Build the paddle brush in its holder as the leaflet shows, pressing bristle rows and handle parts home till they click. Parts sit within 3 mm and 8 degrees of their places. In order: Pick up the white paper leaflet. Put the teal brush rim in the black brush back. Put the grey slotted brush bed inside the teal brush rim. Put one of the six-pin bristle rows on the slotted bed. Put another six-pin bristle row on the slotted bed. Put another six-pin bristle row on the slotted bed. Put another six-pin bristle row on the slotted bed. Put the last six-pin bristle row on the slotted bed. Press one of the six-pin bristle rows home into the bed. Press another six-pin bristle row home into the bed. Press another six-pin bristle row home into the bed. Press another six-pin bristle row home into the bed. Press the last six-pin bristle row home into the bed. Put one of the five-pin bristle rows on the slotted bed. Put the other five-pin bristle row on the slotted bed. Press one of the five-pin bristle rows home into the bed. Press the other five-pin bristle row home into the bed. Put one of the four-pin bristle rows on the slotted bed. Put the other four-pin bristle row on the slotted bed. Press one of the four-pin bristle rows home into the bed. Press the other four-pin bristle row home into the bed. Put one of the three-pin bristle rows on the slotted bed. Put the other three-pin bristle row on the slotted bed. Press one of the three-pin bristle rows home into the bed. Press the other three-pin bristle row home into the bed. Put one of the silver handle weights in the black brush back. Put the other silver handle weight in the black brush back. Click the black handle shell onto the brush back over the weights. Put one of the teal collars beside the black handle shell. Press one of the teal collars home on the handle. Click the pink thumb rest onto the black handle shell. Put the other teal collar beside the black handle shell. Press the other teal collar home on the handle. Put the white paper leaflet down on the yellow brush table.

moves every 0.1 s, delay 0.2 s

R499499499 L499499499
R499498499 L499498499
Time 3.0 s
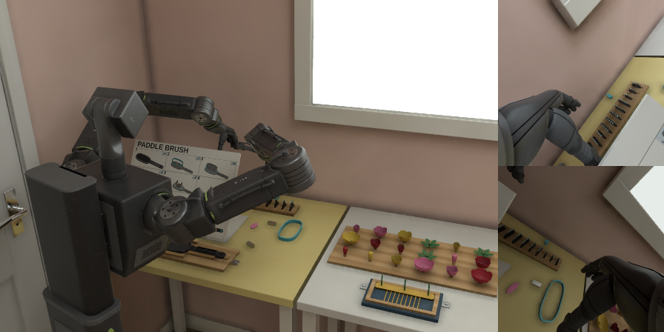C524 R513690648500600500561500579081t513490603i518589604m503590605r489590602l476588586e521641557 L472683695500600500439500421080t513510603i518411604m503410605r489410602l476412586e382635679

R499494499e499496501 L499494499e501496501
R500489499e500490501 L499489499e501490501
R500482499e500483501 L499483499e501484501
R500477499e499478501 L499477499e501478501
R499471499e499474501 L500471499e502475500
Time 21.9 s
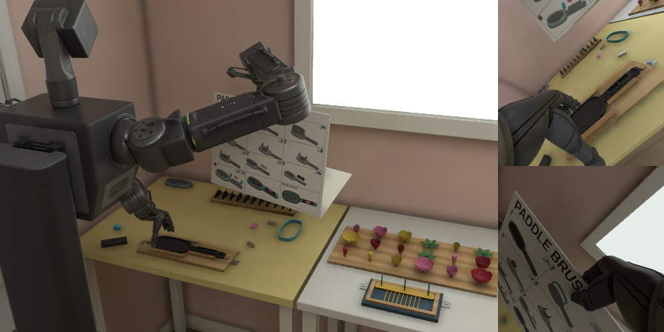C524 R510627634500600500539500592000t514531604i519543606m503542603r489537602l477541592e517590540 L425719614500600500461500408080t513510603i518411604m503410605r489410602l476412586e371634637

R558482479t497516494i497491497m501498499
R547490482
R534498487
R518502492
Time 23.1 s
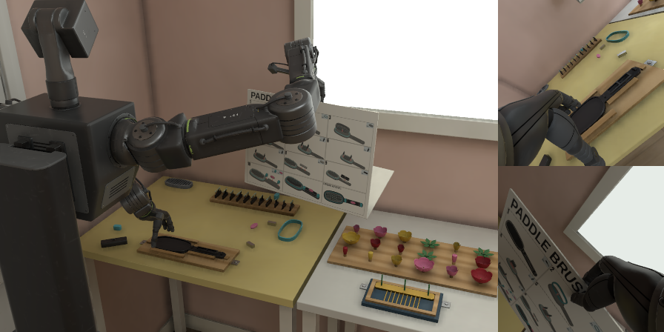C524 R535622621500600500538500592000t513530604i517542605m504541603r489537602l477541592e519596526 L425719614500600500461500408080t513510603i518411604m503410605r489410602l476412586e371634637

hold
Rt499518493i499494498m500499499
hold
hold
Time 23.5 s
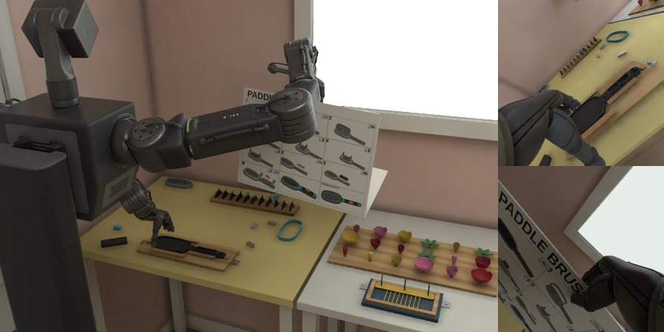C524 R535622621500600500538500592000t512530605i518541605m504541603r489538602l477541592e519596526 L425719614500600500461500408080t513510603i518411604m503410605r489410602l476412586e371634637

hold
Rt498516494i499491497m500498499 B505498493
B513495480
B522492464
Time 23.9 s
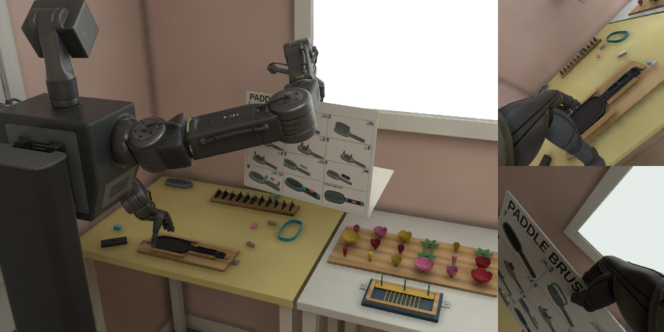C524 R535622621500600500539500592000t513531604i518542606m504541603r489537602l477541592e519596526 L425719614500600500461500408080t513510603i518411604m503410605r489410602l476412586e371634637

Ri499492497m500498498r502495497 B530488451
B537485440
B542483432
B545481427
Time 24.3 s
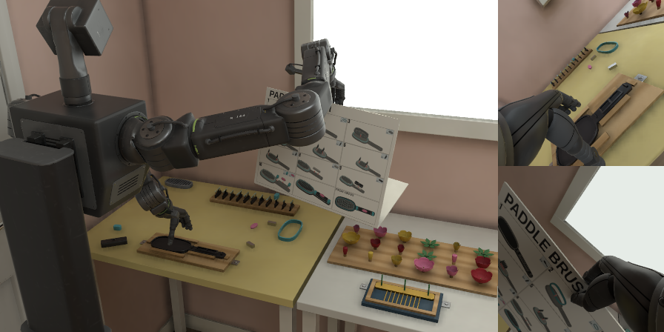C524 R551622612501600500549500587000t513530604i518542606m504541602r489538602l477541592e525595521 L441719617501600500450500413080t513510603i518411604m503410605r489410602l476412586e387634644

B546480425
B545481426
B542483431
B537485439
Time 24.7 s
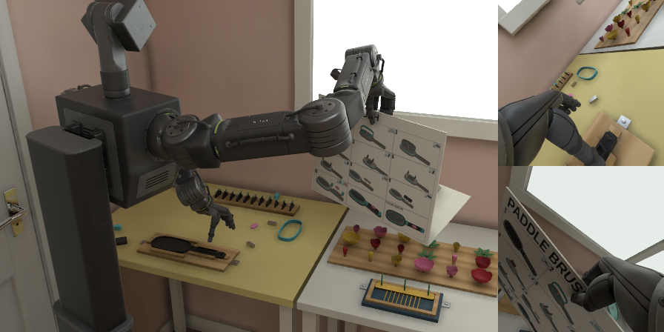C524 R581622589500600500566500575000t513530604i518542606m504541602r490537601l477541592e534596506 L474720618500600500433500426080t513510603i518411604m503410605r489410602l476412586e425634655

B531487450
B523491462
B514495477
hold
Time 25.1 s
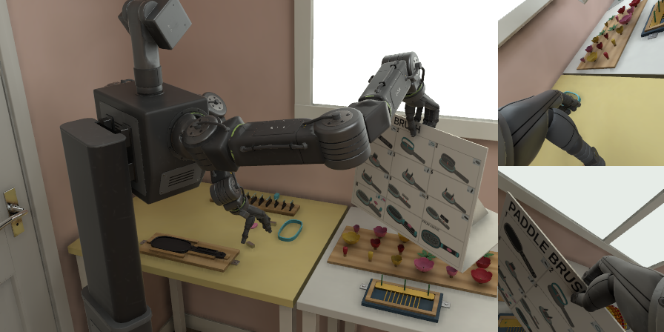C524 R599622567500600500578500563000t513530604i518542606m504541602r490537601l477541592e540596492 L499720613500600500422500438080t513510603i518411604m503410605r489410602l476412586e459634659

hold
hold
Rt499517494r501497499
hold
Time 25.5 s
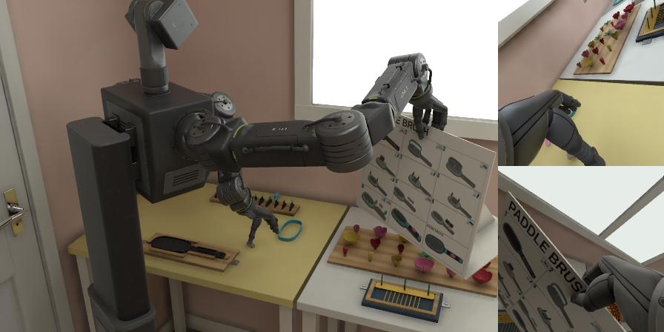C524 R601622563501600500579499561000t513530605i518542606m504541602r490537601l477541592e540596488 L502719612500600500420500440080t513510603i518411604m503410605r489410602l476412586e467634659

hold
hold
Rr501495497
hold
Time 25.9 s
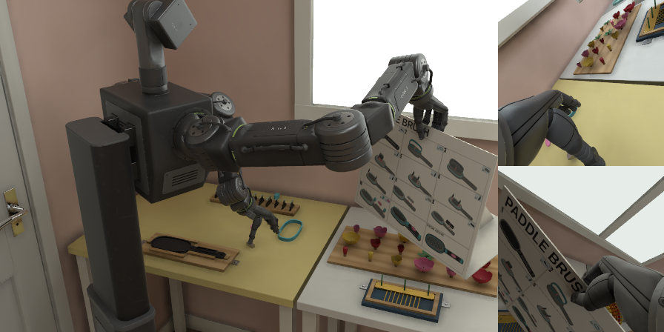C524 R602622563500600500579500561000t513531605i518542606m504541602r490538602l477541592e541596489 L503720612500600500420500440080t513510603i518411604m503410605r489410602l476412586e467634659

hold
hold
hold
E504500
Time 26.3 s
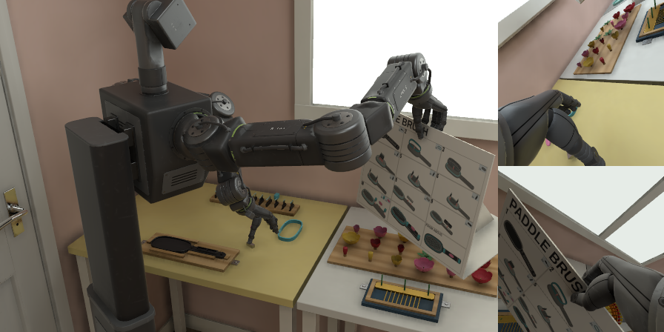C524 R601622563501600500579500561000t513530605i518542606m504541602r489537602l477541592e540595489 L502719612500600500420500440080t513510603i518411604m503410605r489410602l476412586e467634659

E524502
E554505
E584507
E598508
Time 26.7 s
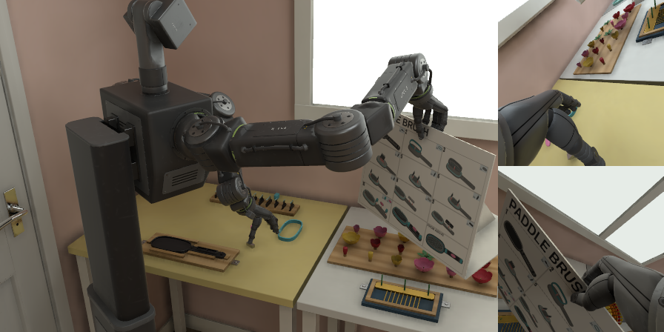C524 R601622563500600500579500561000t513530605i518542606m504541602r489537602l477541592e540596489 L502719612500600500420500440080t513510603i518411604m503410605r489410602l476412586e467634659

E589508
E561505
hold
hold
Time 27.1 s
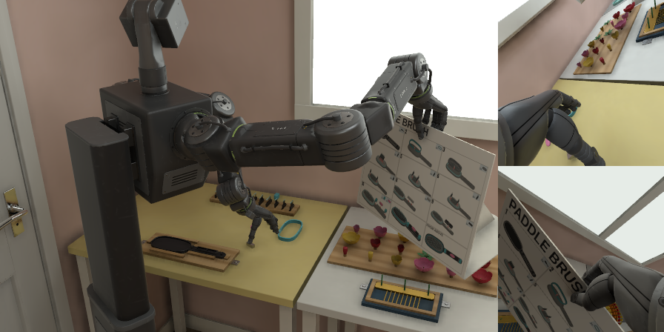C524 R601622563500600500579500561000t513530605i518542606m504541602r489537602l477541592e540596489 L502719612500600500420500440080t513510603i518411604m503410605r489410602l476412586e467634659

hold
hold
hold
hold
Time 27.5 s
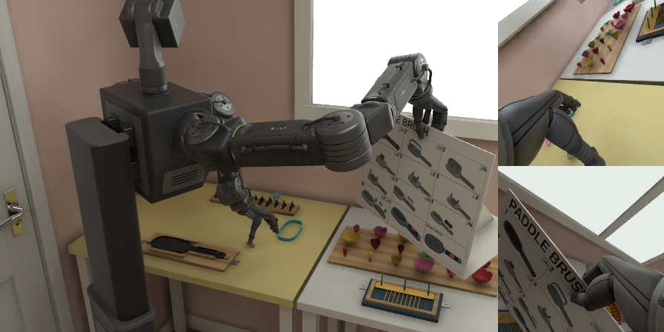C524 R601622563500600500579500561000t513530605i518542606m504541602r489537602l477541592e540596489 L502719612500600500420500440080t513510603i518411604m503410605r489410602l476412586e467634659

hold
Lr500501500
Li501500500r500515501l500505502
Li502500500m501500500r500540492l502528506
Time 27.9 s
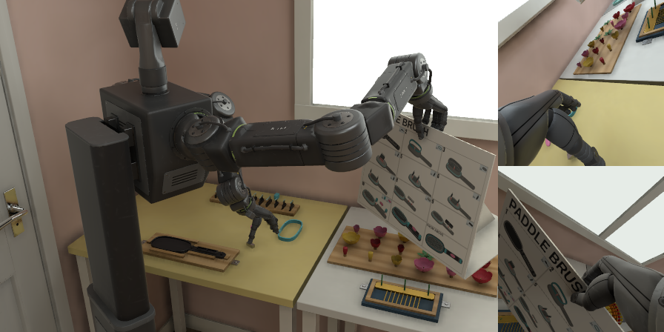C524 R601622563500600500579500561000t513530605i518542606m504541602r489537602l477541592e540596489 L502719612500600500420500440080t513510603i518411604m503410605r489410602l476412586e467634659

Lm502500500r502552467l506550491
Lr502537454l506547467
Ll502524462
Ll501504476
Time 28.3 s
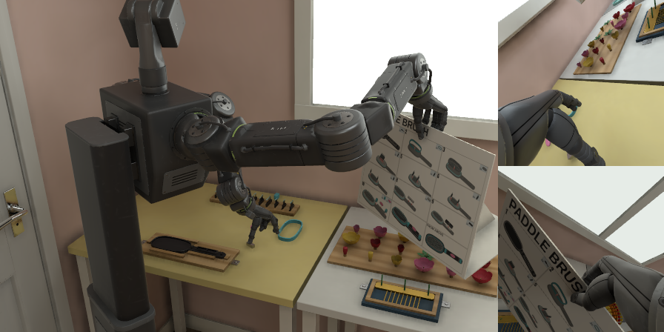C524 R601622563500600500579500561000t513530605i518542606m504541602r489537602l477541592e540596489 L502719612500600500420500440080t513510603i520411604m505410605r491461581l481454585e467634659

Ll501499491
Rt500517493m500499500r502495497 Lr500500499l501500496
L499499499l500500498
L501499497499502502500l500500499e499502500
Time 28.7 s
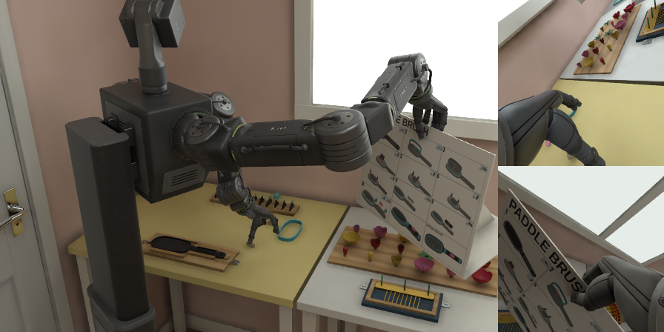C524 R601622563500600500579500561000t513530605i518542606m504541602r489537602l477541592e540596489 L502719612500600500420500440080t513511603i520411604m505410605r491467556l482467552e467634659

L505499494499505504500e496507500
L510499491498508506500e494511500
L514498488497511508500e492515499
L518496488495513509500e489519499
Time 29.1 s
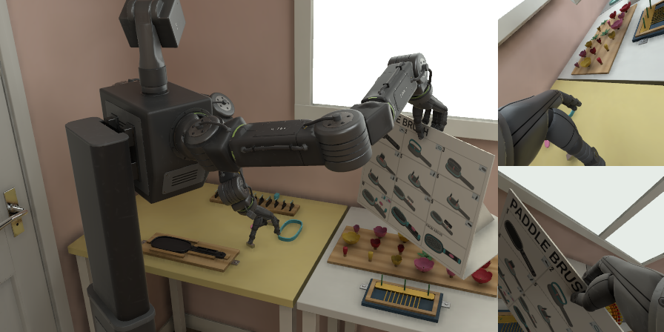C524 R601622563500600500579500561000t513531604i518542606m504541602r490537601l477541592e540596489 L503719611497600500418498442080t513511603i520411604m505410605r491466556l482467551e466635659

L522494489494517510500e486522499
L525492492493520510500e484525498
L527491498491522509500e481527497
L527489506490524507500e478529497
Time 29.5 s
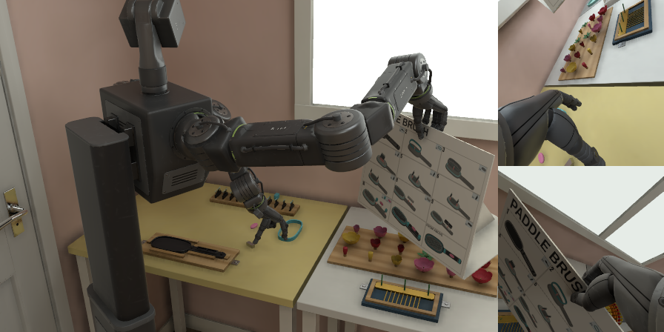C524 R601622563500600500579500561000t513531604i518542606m504541602r490537601l477541592e540595489 L508718605485599498411486456080t513511603i520411604m505410605r491466556l482467550e463640659

L526489516490526504500e474530496
L523490527490527500500e472530496
L519493538491526497500e470529495
L514496548492525493500e469528494
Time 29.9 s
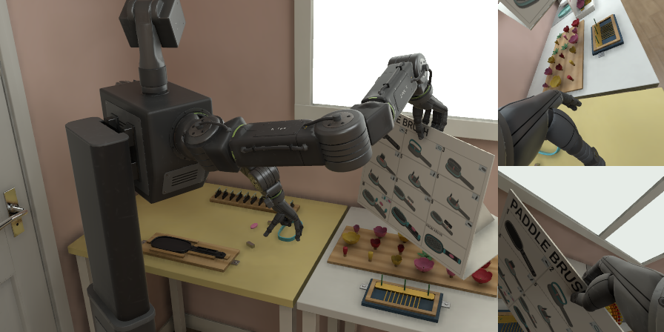C524 R601622563500600500579500561000t513531604i518542606m504541602r490537601l477541592e540596489 L517715605473596495405473484080t513511603i520411604m505410605r491466556l482467550e457649659

L508500557494523490500e468527493
L501504563497521488500e468524493
L493508567500518487500e468522493
L486511567502515487500e470519493
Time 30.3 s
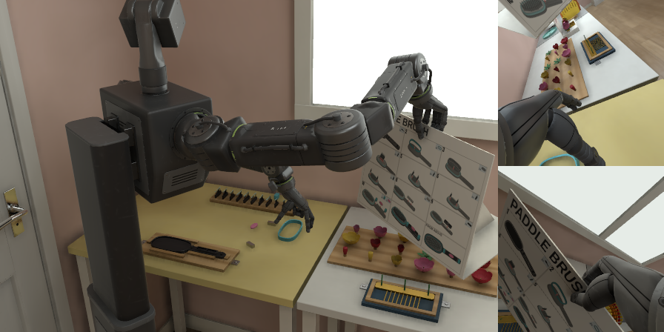C524 R601622563500600500579500561000t513531604i518542606m504541602r490537601l477541592e540595489 L525714619476597492404477514080t513511603i520411604m505410605r491466556l482467550e447658659

Rm500498499 L482512564504513487500e472516492
L479512559506510488500e475513493
L478512550507508489500e479510494
L479511541506505492500e483508495
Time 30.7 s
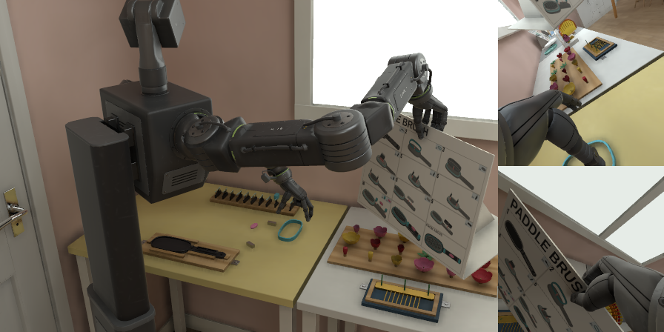C524 R601622563500600500579500561000t513531604i518542606m504541602r490537601l477541592e540596489 L526717641489599494405491531080t513511603i520411604m505410605r491466556l482467550e437665659

L483508530505504494500e488506496
L489505519
L494502510502501498500
hold
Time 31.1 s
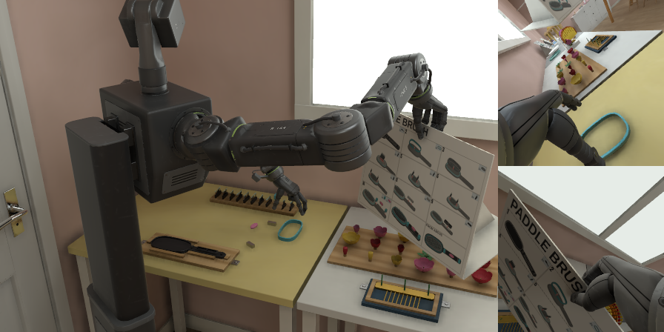C524 R601622563500600500579500561000t513531604i518542606m504541602r490537601l477541592e540596489 L523721655499600499407499537080t513511603i520411604m505410605r491466556l482467550e430668658

hold
hold
L498500499i500502501
L498507499t500497501i500503501m500501500r500500499
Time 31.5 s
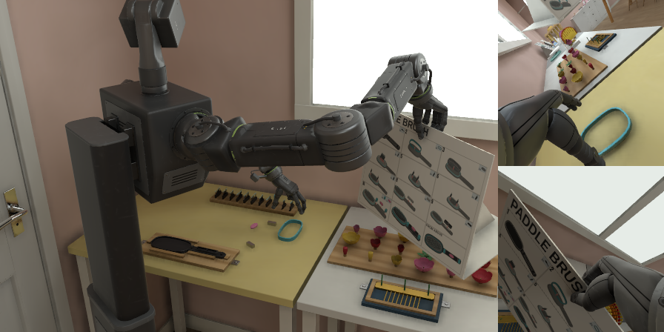C524 R601622563500600500579500561000t513531604i518542606m504541602r490537601l477541592e540596489 L523721657500600500407500537080t513511603i520411604m505410605r491466556l482467550e429668658

L498516500t500490503i500507502m500505501r500500498l500500498
L498522500t500498501i500502501m500502501r500500499l500500499
L498525500501500500500i500498500m500501500
L498525499r500500501l501500501
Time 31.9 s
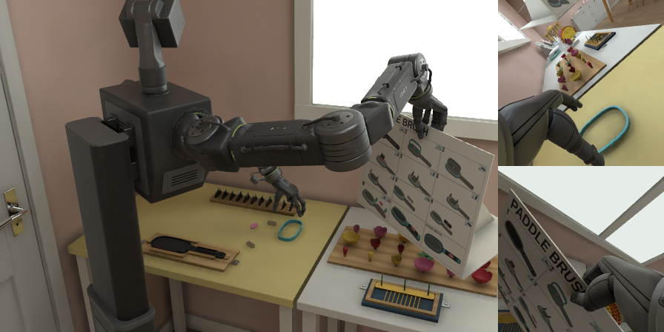C524 R601622563500600500579500561000t513531604i518542606m504541602r490537601l477541592e540596489 L523724657500600500407500537078t513505605i520416606m505413606r491467555l482467549e429669658

L499524499
L498517499t500501500
hold
L498503500
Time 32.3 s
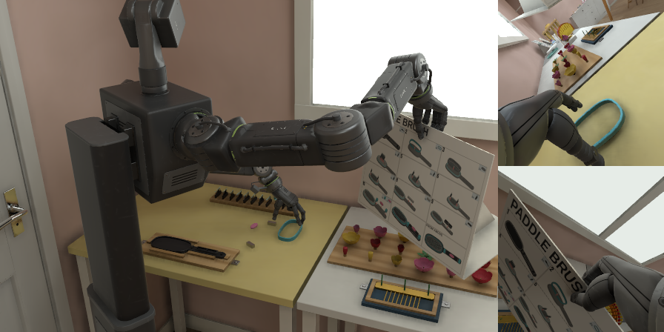C524 R601622563500600500579500561000t513531604i518542606m504541602r490537601l477541592e540596489 L523733657500600500407500537080t513508604i520415606m505413606r491467555l482467550e431670655

hold
hold
hold
hold
hold
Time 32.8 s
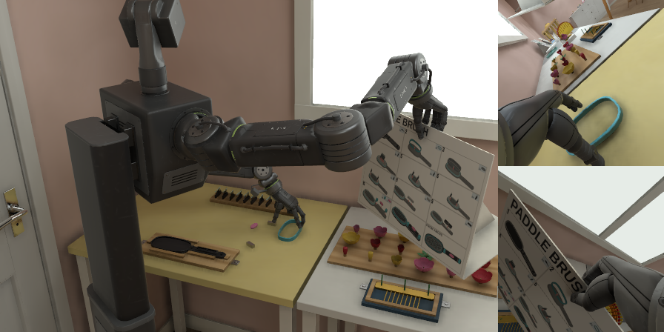C524 R601622563500600500579500561000t513531604i518542606m504541602r490537601l477541592e540596489 L522734657500600500407500537080t513508604i520415606m505413606r491467556l482467550e431671654

hold
hold
hold
L503503498
